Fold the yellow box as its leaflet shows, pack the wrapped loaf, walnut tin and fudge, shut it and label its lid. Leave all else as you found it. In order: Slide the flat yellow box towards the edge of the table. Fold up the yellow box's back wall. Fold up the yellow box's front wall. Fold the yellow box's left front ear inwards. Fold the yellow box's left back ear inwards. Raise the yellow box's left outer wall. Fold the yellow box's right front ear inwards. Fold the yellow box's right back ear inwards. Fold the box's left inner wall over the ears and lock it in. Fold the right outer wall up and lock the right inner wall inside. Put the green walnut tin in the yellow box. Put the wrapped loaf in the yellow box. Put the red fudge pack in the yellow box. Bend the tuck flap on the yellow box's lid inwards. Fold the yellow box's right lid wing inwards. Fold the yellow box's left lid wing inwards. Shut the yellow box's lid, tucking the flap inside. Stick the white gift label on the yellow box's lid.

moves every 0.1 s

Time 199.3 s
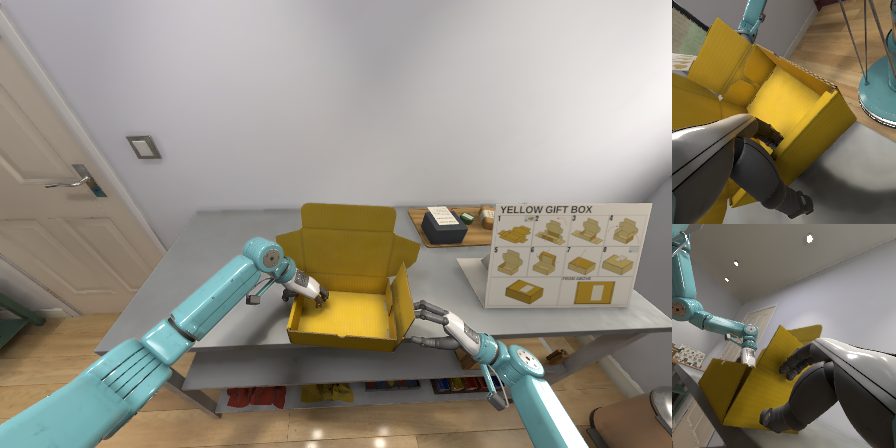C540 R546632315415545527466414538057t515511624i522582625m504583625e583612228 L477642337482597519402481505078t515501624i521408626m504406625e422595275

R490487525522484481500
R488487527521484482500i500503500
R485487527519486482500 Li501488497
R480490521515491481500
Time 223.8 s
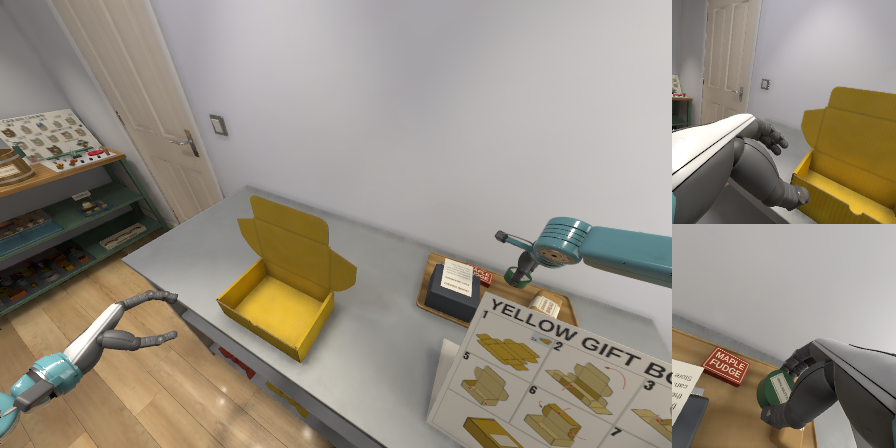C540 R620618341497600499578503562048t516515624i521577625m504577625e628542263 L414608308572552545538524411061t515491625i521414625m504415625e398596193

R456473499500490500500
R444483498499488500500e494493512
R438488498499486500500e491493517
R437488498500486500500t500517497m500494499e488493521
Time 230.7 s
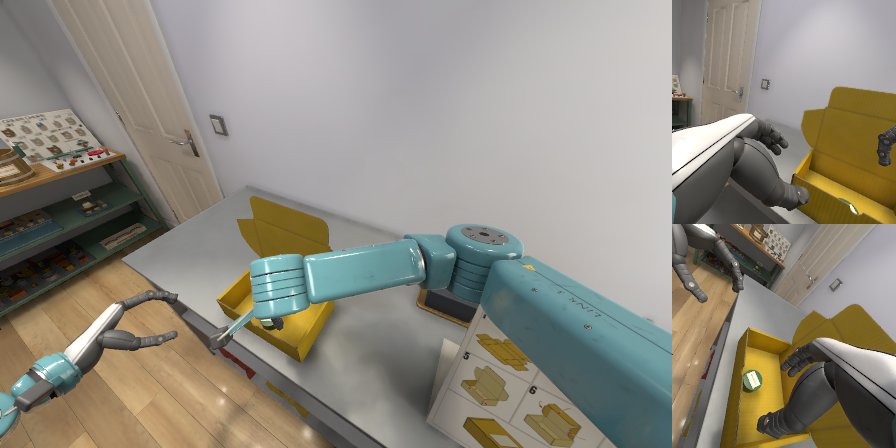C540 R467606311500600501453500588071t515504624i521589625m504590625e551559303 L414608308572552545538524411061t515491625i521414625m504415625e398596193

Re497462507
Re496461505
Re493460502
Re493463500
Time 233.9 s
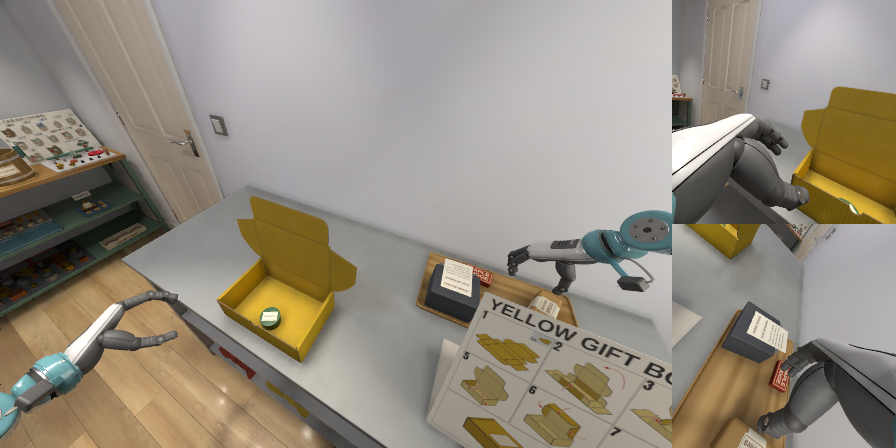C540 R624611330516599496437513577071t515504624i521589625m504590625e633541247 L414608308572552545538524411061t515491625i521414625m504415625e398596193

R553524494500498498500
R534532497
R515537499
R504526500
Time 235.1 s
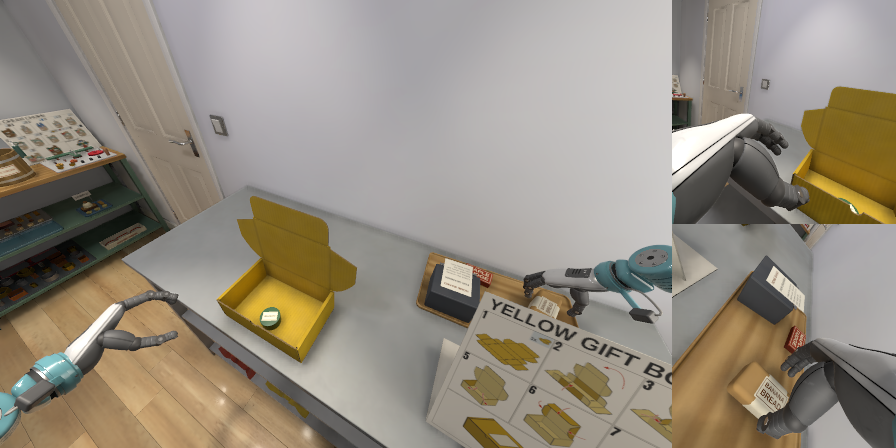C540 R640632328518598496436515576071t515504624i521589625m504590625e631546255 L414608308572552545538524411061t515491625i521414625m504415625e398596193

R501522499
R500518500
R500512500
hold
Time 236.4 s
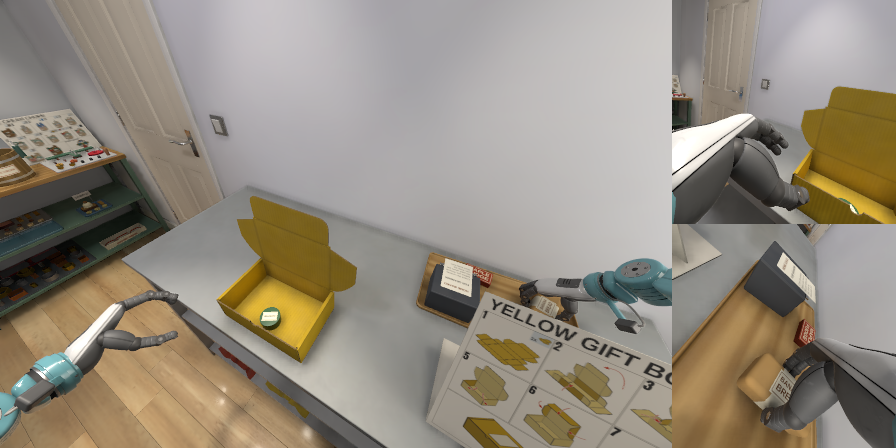C540 R640640328519598496436515576053t515513624i521580625m504581625e629550258 L414608308572552545538524411061t515491625i521414625m504415625e398596193

Rt500499500i501500500m500495500
Rt500501500i500499500m500499500
Rt501506500i500497500
Rt501511499i500494499m500499499
Rt501513499i500493499m500497499
Rt500511499
Rt500512498i499492499m500495499
hold
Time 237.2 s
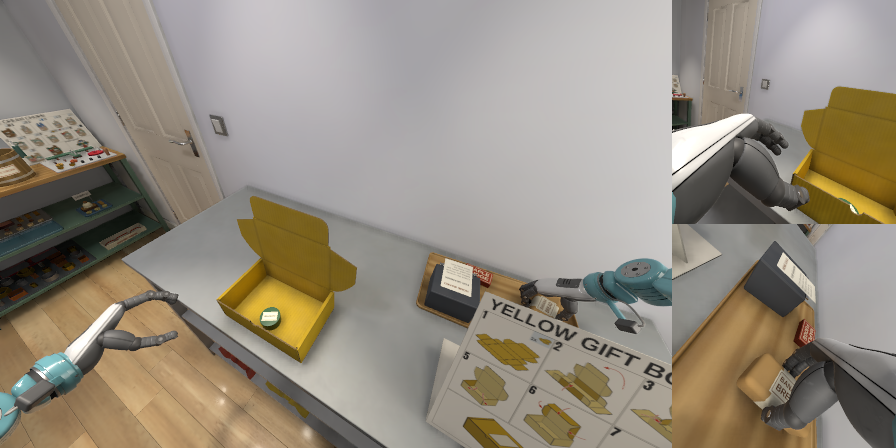C540 R640640328519598496436515576050t515514624i521578625m504579625e629550258 L414608308572552545538524411061t515491625i521414625m504415625e398596193

Rt501511499
hold
hold
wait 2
R500487500
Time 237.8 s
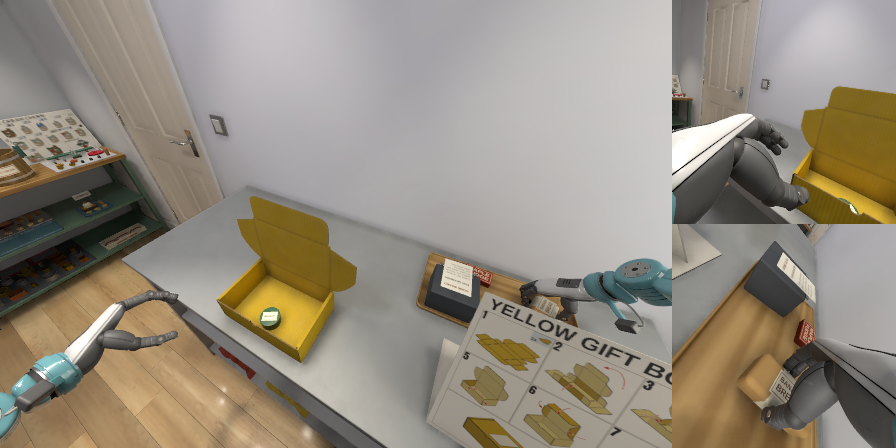C540 R640640328518598496436515576049t515514624i521578625m504578625e629550258 L414608308572552545538524411061t515491625i521414625m504415625e398596193

R500472500
R500455501
R498445500
R490446501
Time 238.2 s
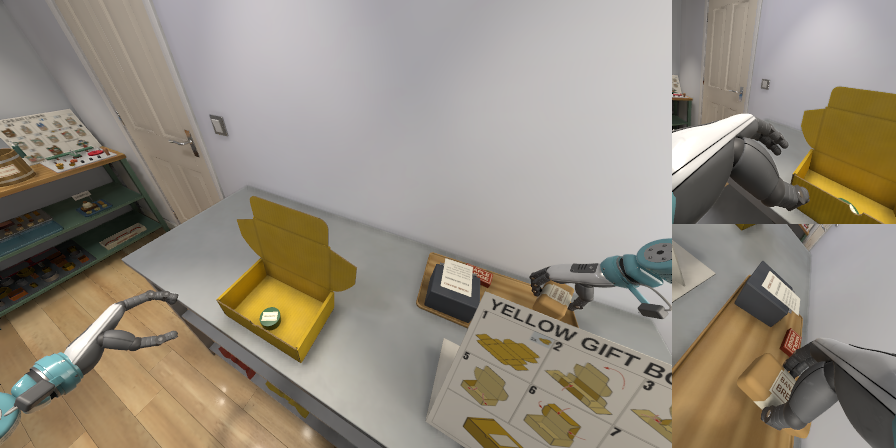C540 R640624328519598496436515576049t515514624i521578625m504578625e632544251 L414608308572552545538524411061t515491625i521414625m504415625e398596193

R478455502500499500500
R461469505500498500500
R448480506500497500500t499512498i500492499
R442485507499497500500
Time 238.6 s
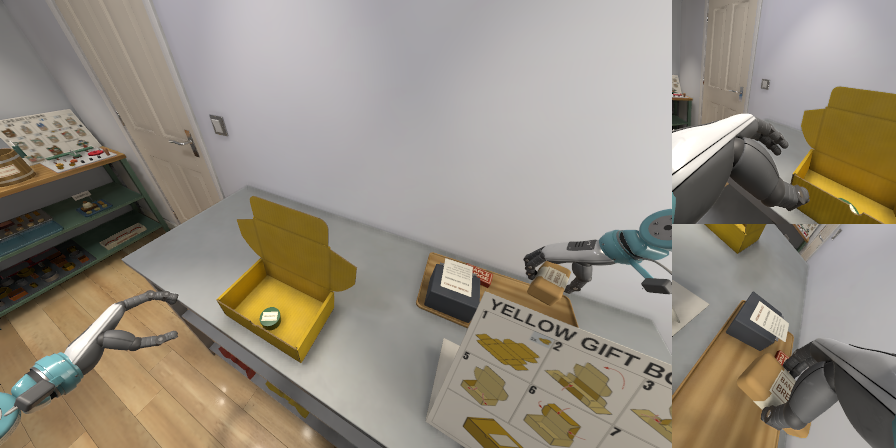C540 R625609330519598497435515574049t515514624i521578625m504578625e633542246 L414608308572552545538524411061t515491625i521414625m504415625e398596193

R440486507499497501500e498494512
R440486507500496501500e497493516
R440486506500496501500e495491520
R440487506500497500500
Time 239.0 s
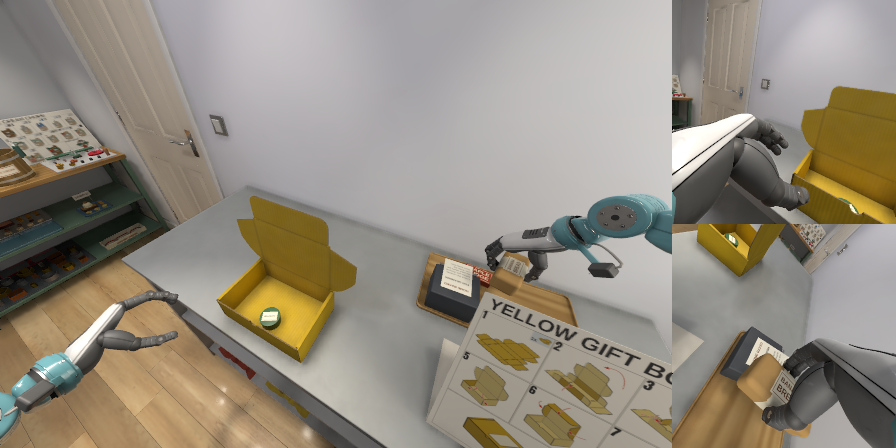C540 R600603333519598497431515570049t514514624i521578625m504579625e632539253 L414608308572552545538524411061t515491625i521414625m504415625e398596193

R440486507500497500500
R440486507500497501500t501511499
R440487506500497501500
R441488503500497501500e482487532
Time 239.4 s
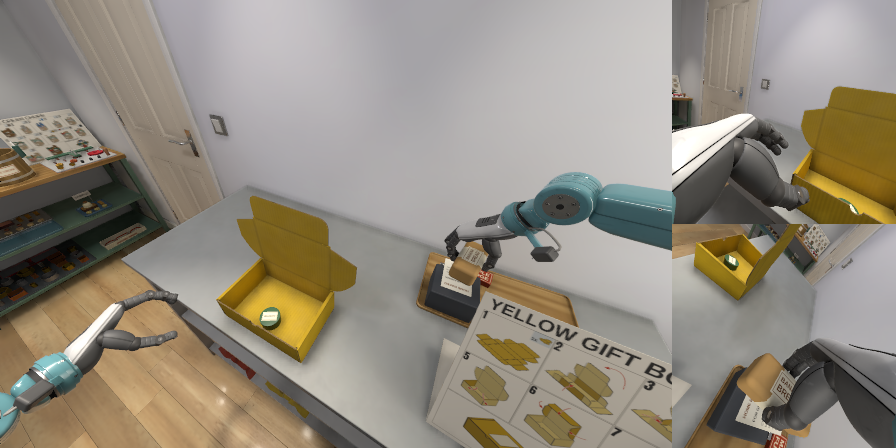C540 R575598336519598498428515567049t514514624i521578625m504579625e626535265 L414608308572552545538524411061t515491625i521414625m504415625e398596193

R442489500500496500500e479486531
R444491493500496500500e480487527
R447495486500497500500e482492523
R450498478500497501500e482493520
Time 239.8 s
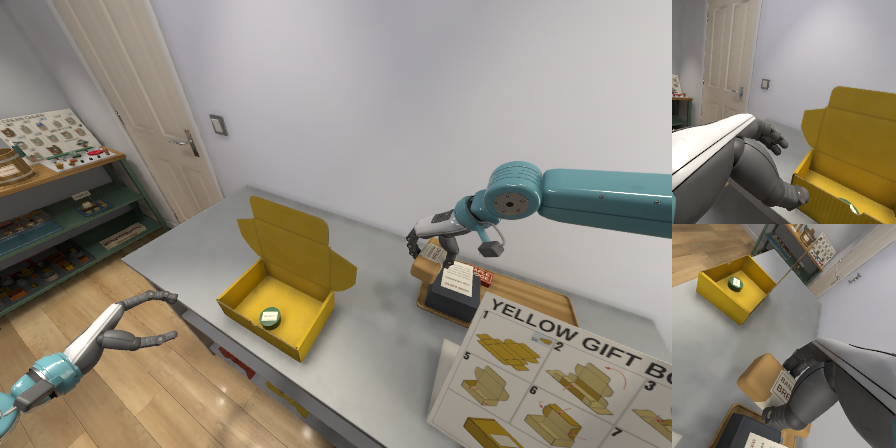C540 R551594333520598499424516564049t514514624i521578625m504579625e618529277 L414608308572552545538524411061t515491625i521414625m504415625e398595193

R452501470500497501500e483494518
R454504463500496501500e481495518
R455506460500496500500
R456508461500497500500
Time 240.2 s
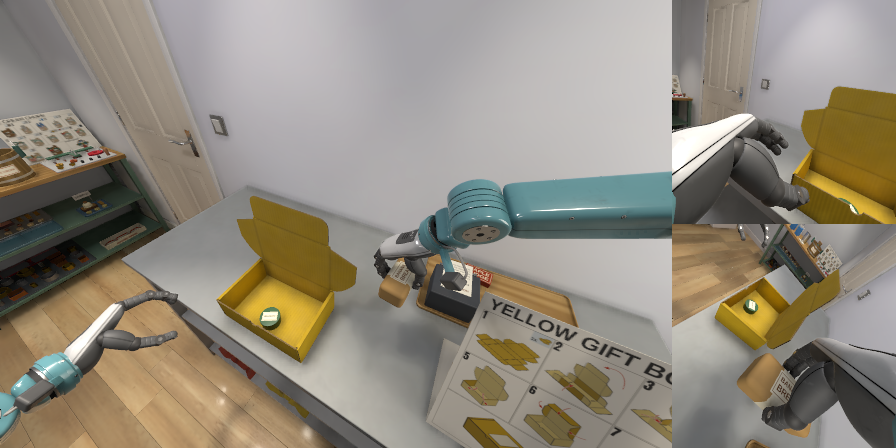C540 R531596319519598500421516559049t514514624i521578625m504579625e609528286 L414608308572552545538524411061t515491625i521414625m504415625e398596193

R456509466500497501500
R455510476500497501500
R454512487500497500500e455504527
R453514500500497500500e452505524
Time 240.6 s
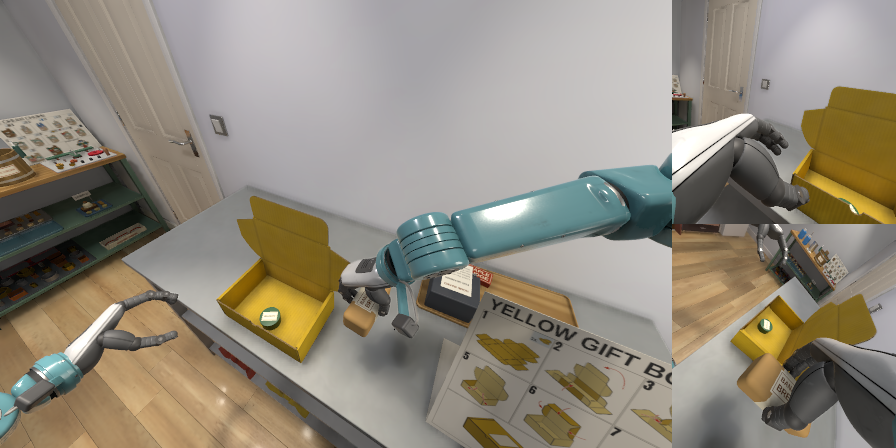C540 R512601309519598501419515556049t514514624i521578625m504579625e593529297 L414608308572552545538524411061t515491625i521414625m504415625e398596193

R452516510500496500500e453510521
R451518520500496501500e452515517
R451520527500497501500e453517513
R451518531500497501500e453515508
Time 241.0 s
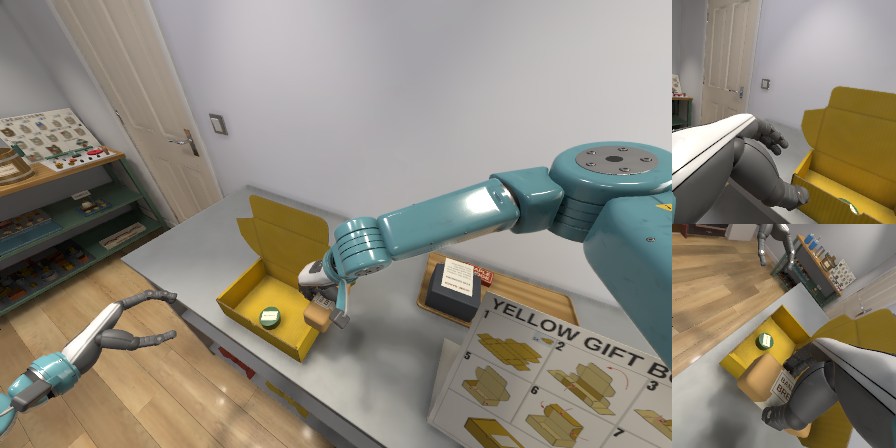C540 R492608316519598502416515552049t514514624i521578625m504579625e573534304 L414607307572552545538524411061t515491625i521414625m504415625e398595193

R454522528500497500500e453519505
R463526523501497501500e462522502
R474533518501498501500e471525500
R487538511e481526498
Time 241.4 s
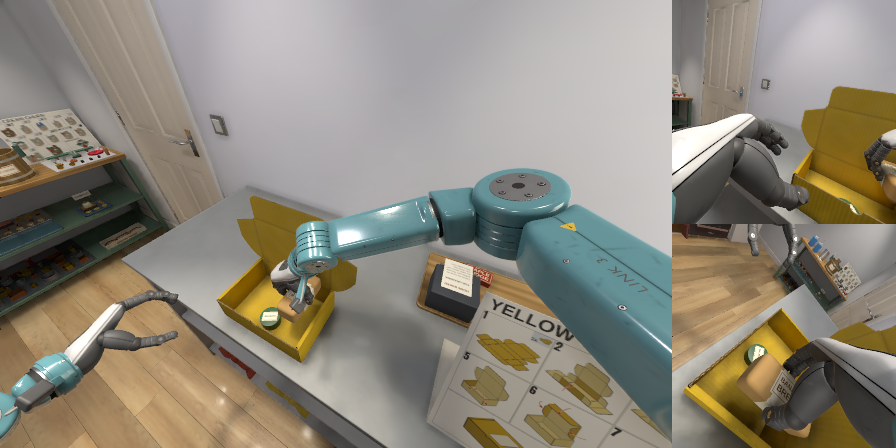C540 R476619326519598502414516549049t514514624i521578625m504579625e556543306 L414608308572552545538524411061t515491625i521414625m504415625e398596193

R496542504e489527497
R501540501
R502535501
R501525501
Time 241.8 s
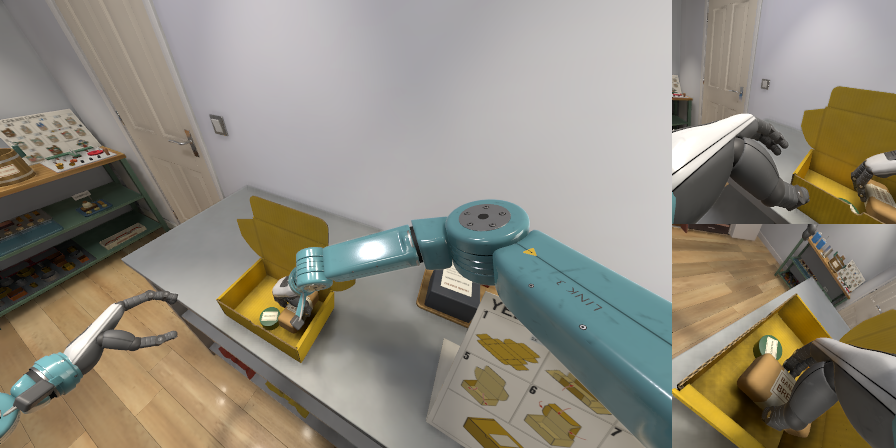C540 R475636327519598502414515549049t514514624i521578625m504579625e552554304 L414608308572552545538524411061t515491625i521414625m504415625e398595193

R501517500t502512499
R500508500
hold
R500500500
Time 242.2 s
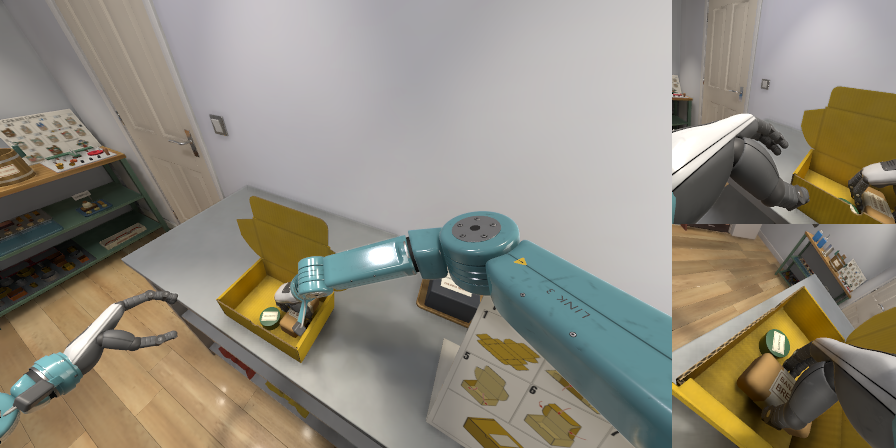C540 R475640327519598503414515549049t515514624i521578625m504578625e551557303 L414608308572552545538524411061t515491625i521414625m504415625e398595193

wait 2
Rt500506500i500496500m500498500
Rt500501500i500500501m500500501
Rt500499500i500501500m500501500
Rt500499500i500501500m500502500
Rt500498500i500502500m500502500
Rt500498500i500503500m500503500
Rt500494500i500506500m500506500
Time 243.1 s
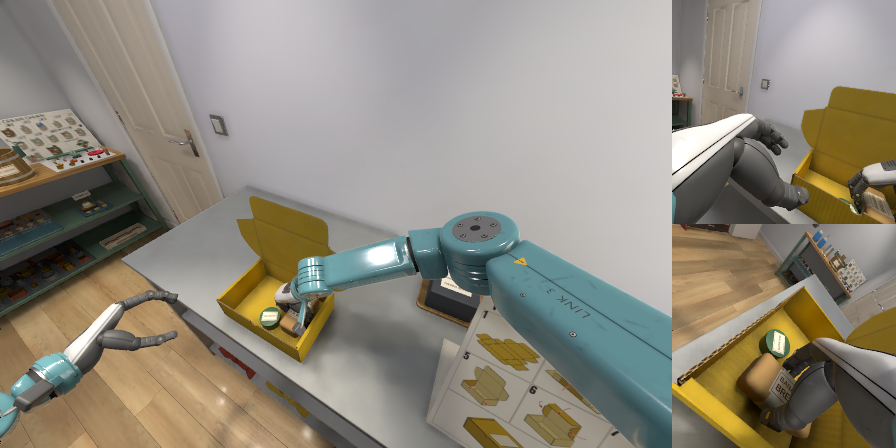C540 R475640327518598503414515549055t515511624i521581626m504581626e551557304 L414608308572552545538524411061t515491625i521414625m504415625e398596193

Rt500496500
hold
hold
R500490500
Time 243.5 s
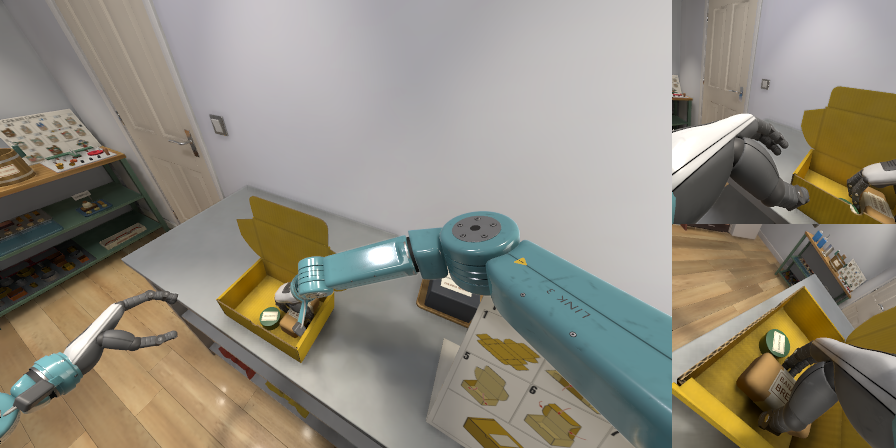C540 R475640327519598503414515549064t515507625i521586626m504586626e551557304 L414608308572552545538524411061t515491625i521414625m504415625e398596193

R500472500
R503456499500501500500e510469506
R508447495500502500500e515461506
R522452487501507500500
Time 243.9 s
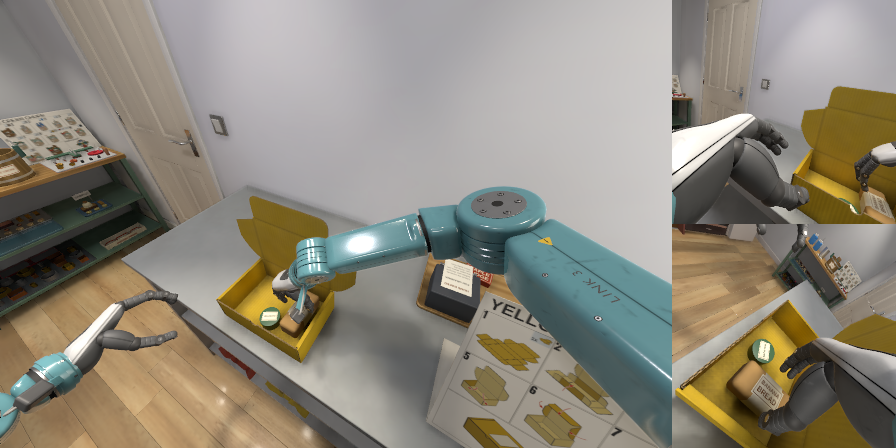C540 R476624326518598503414514550064t515507624i521586626m504586626e556546306 L414608308572552545538524411061t515491625i521414625m504415625e398596193

R540467476501514501500
R553479468502519502500
R558483466502521502500
R558484471502521502500
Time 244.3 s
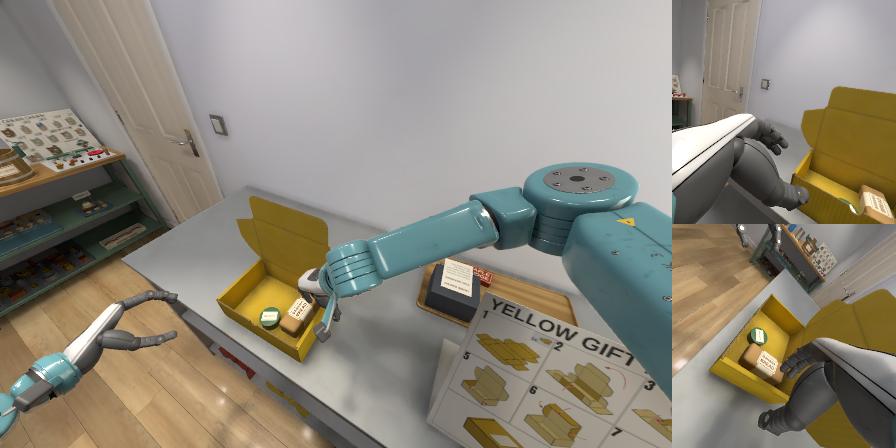C540 R496613314516599502428510569064t515507624i521586626m504586626e575539304 L414608308572552545538524411061t515491625i521414625m504415625e398595193

R557486480502521502500e546494486
R556488494503521502500e545493483
R555489508503521501500e544494480
R553491523502521501500e543495477
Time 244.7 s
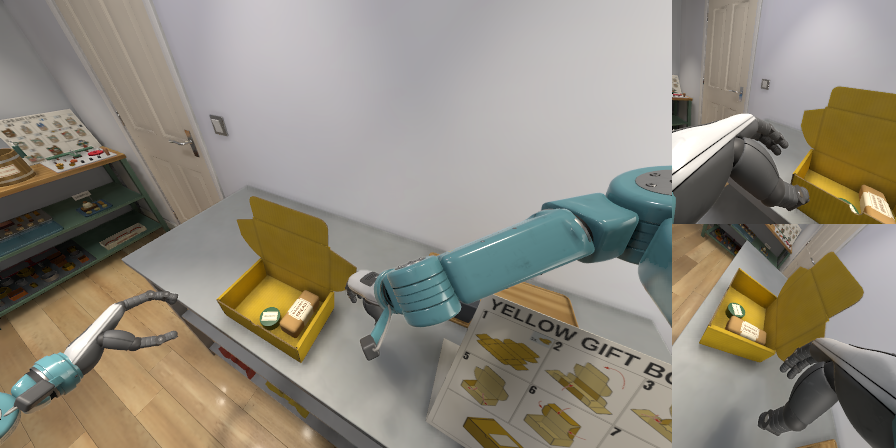C540 R519607311513599502452504588064t515507624i521586626m504586626e595537297 L414608308572552545538524411061t515491625i521414625m504415625e398596193

R551491536502521501500e539494476
R551492543502521502500e535496475
R551494545502520502500e528500477
R552496544503520502500e524500479
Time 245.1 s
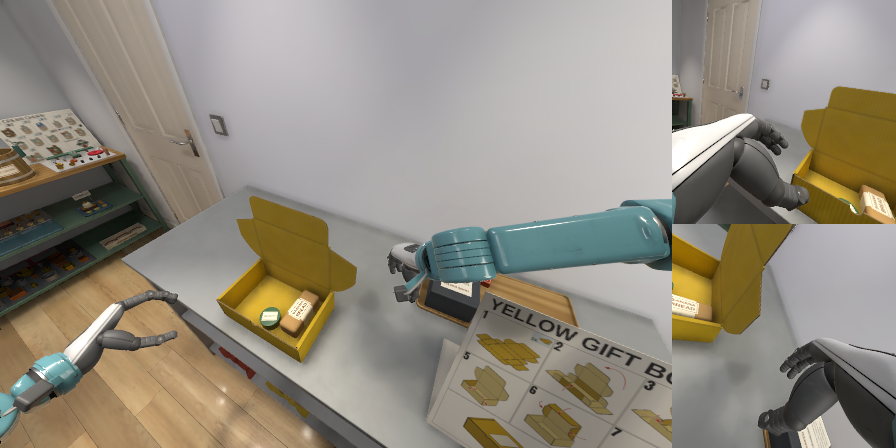C540 R540604327510599501480501598064t515507624i521586626m504586626e610536287 L414608308572552545538524411061t515491625i521414625m504415625e398596193

R554499540503520501500e520502481
R557503535503521501500e519504481
R560507531503521502500e516506482
R562511527504520502500e515507482
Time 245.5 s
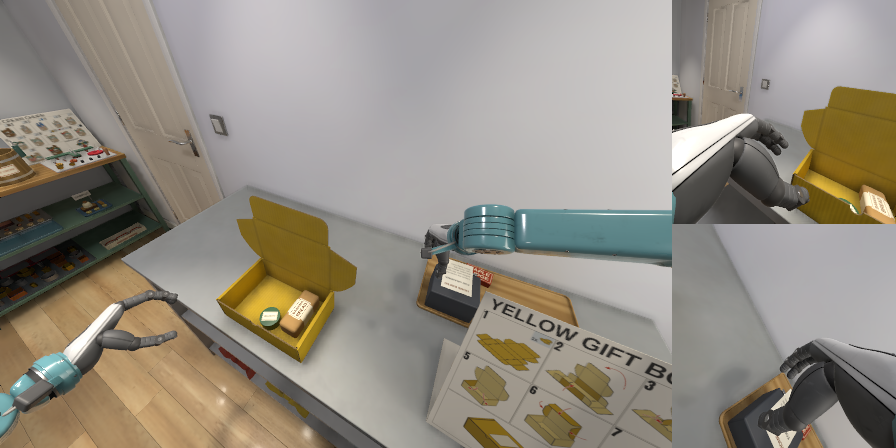C540 R564604342508600502511497599064t515507624i521586626m504586626e618537278 L414608308572552545538524411061t515491625i521414625m504415625e398595193

R563512525504520502500
R564514523503521502500
R564514522503521502500
R563515522503520501500
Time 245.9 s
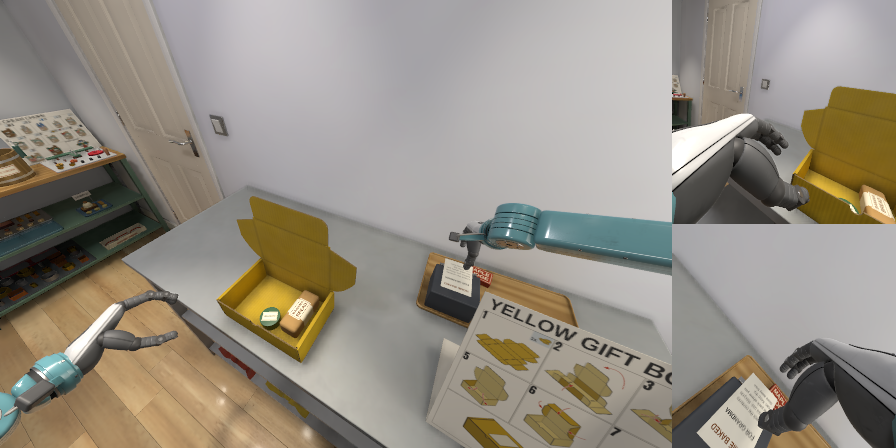C540 R591610352506600504540494592064t515507624i521586626m504586626e622541273 L414608308572552545538524411061t515491625i521414625m504415625e398596193

R561516522503519501500e499505501
R550521518503516501500e496506506
R533528512502511501500
R517537507501506500500
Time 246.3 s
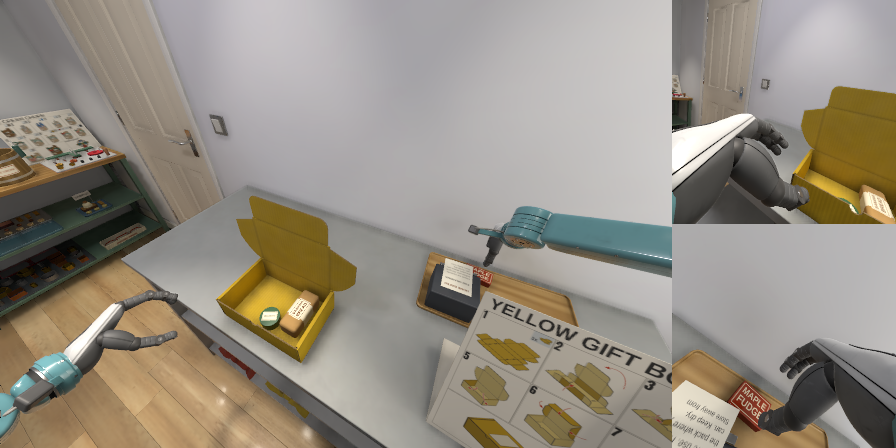C540 R612619359505600506560492580064t515507624i521586626m504586626e621544274 L414608308572552545538524411061t515491625i521414625m504415625e398595193

R506542503501502500500
R501536500
R499518500
R499504500
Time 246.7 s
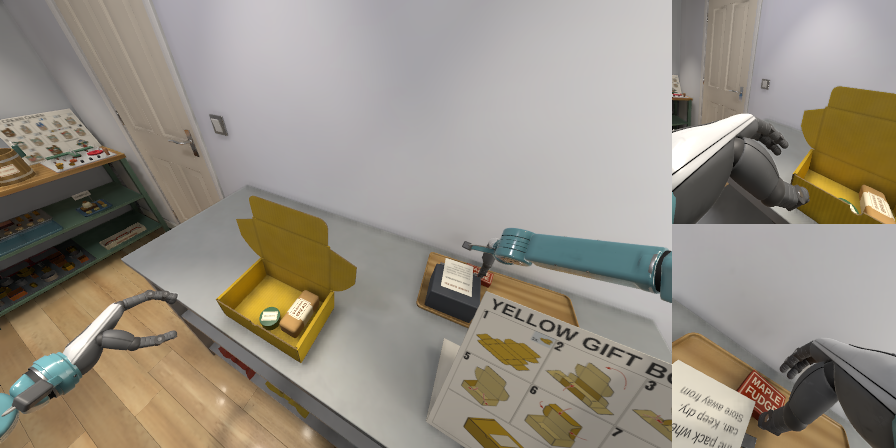C540 R614633360505600507561492579064t515507624i521586626m504586626e618550277 L414608307572552545538524411061t515491625i521414625m504415625e398595193

hold
hold
R500512500t500498500i500502500m501502500
R501523500
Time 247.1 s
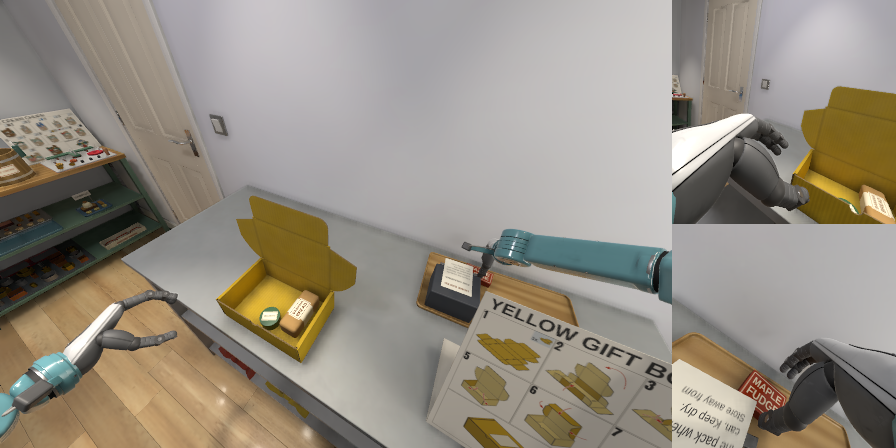C540 R614634360505600507561492579065t515507625i521587626m504587626e618551278 L414608308572552545538524411061t515491625i521414625m504415625e398595193

R500525500t500498500i500502500e491510508
R500519501m500501500
R500510501
hold
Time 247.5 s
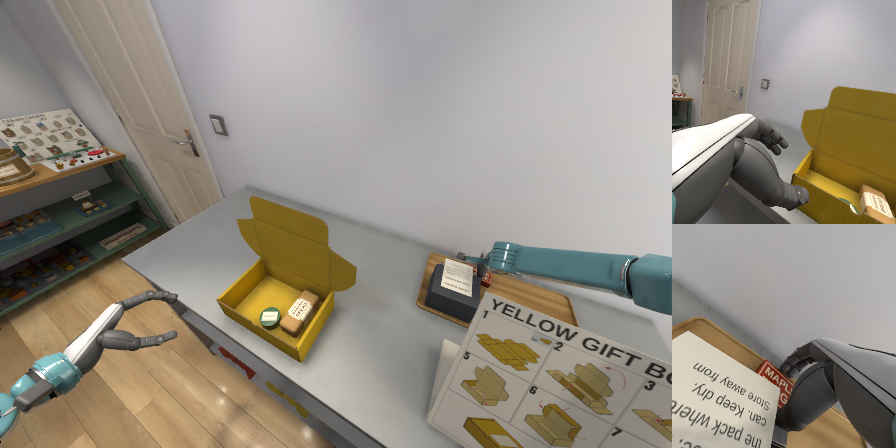C540 R615642360505600507561492579068t515505625i521588626m504588626e615555280 L414608308572552545538524411061t515491625i521414625m504415625e398595193

hold
R499500500t500502500i500498500m500497500
Rt500504500i500496500m500495500
Rt500504500m500495500
Rt500504500i500496500m500495500
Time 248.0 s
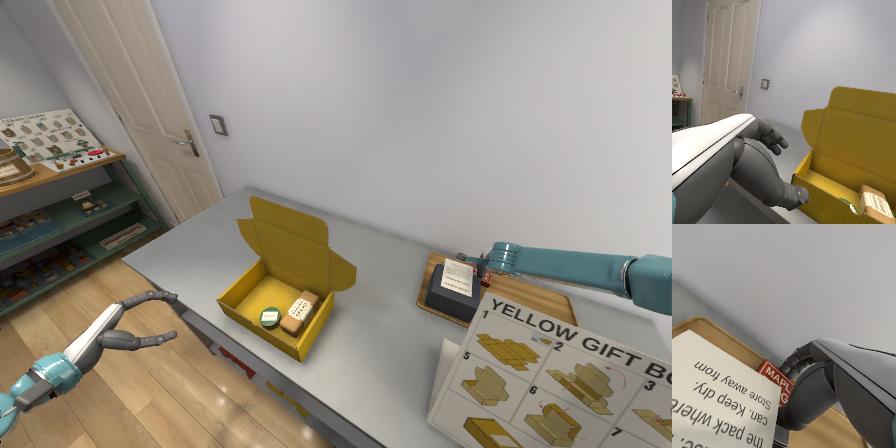C540 R614642360505600507561492579062t515508625i521585626m504584626e615555280 L414608308572552545538524411061t515491625i521414625m504415625e398595193

Rt500504500i500496500m500495500
Rt500504500i500496500m500495500
Rt500504500i500495500m500495500
Rt500504500i500495500m500494500
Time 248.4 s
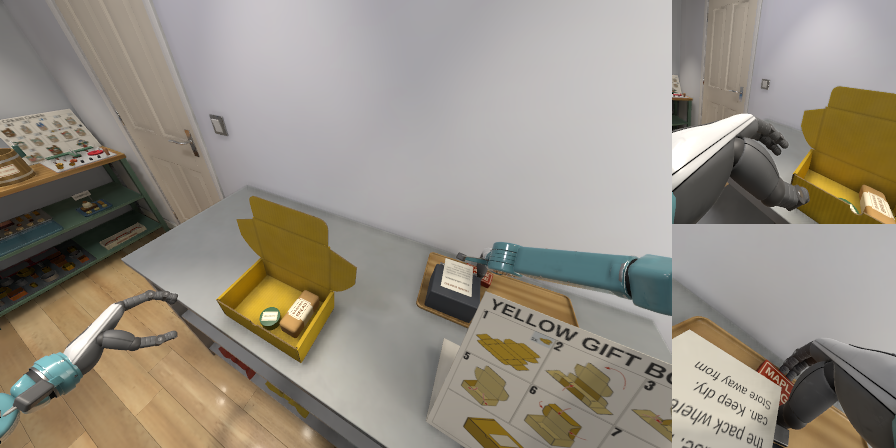C540 R614643360505600507561492579052t515513625i521580626m504579626e614555280 L414608308572552545538524411061t515491625i521414625m504415625e398595193

Rt500504500i500495500m500494500
Rt500499500i500494500m500500499
Rt499500500i500499500m500499500
Rt500505499i500498499m500498499
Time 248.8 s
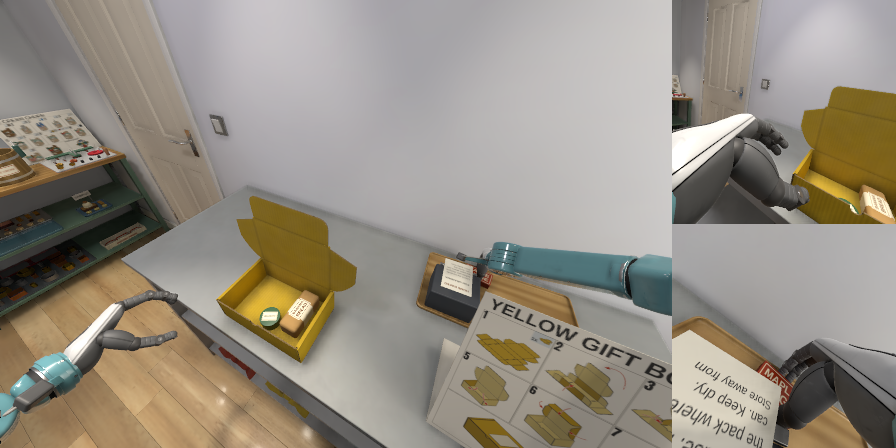C540 R614642361505600507561492579049t515512625i521576626m504576625e615555280 L414608308572552545538524411061t515491625i521414625m504415625e398595193

Rt501511499i500496499m500496499
Rt501513499i500494499m500495499
Ri500494499
Ri500492499m500494499
hold
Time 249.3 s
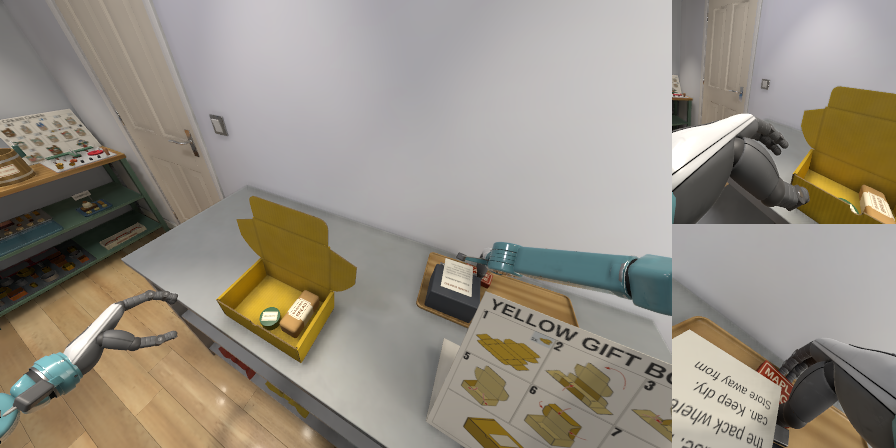C540 R614642360505600507561492579045t515515625i521575625m504575625e615555280 L414608308572552545538524411061t515491625i521414625m504415625e398595193

hold
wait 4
R500487500
R500473500
R501456500
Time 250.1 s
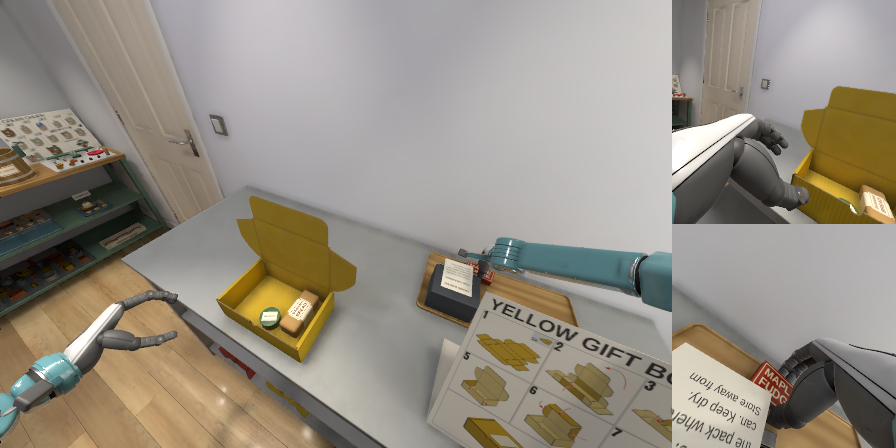C540 R614637360505600507561491579045t515514625i521575625m504574625e616552279 L414608308572552545538524411061t515491625i521414625m504415625e398595193

R499446499
R490448497500498500500e512476488
R478457494500495500500e508480491
R463471489500492500500e505487494
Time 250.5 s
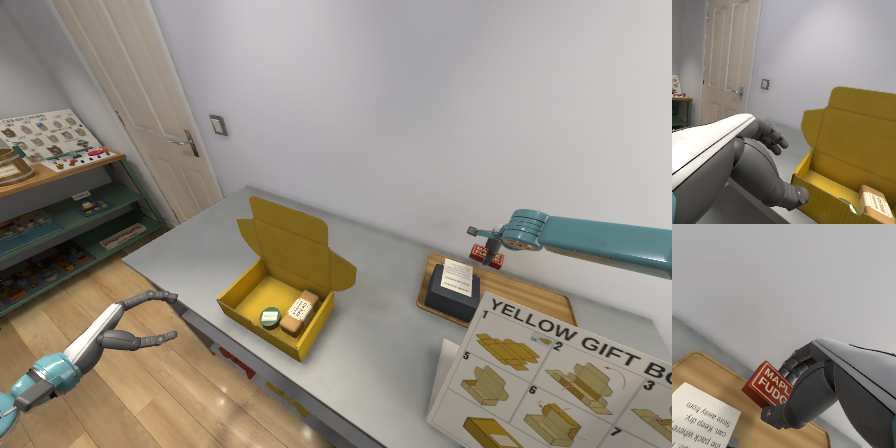C540 R610617359505600507558491581045t515514625i521575625m504574625e621543274 L414608308572552545538524411061t515491625i521414625m504415625e398596193

R451481485499490500500e501493499
R445487483499488500500e498495503
R443487484500487500500e495495507
R443488483500487500500e493497509
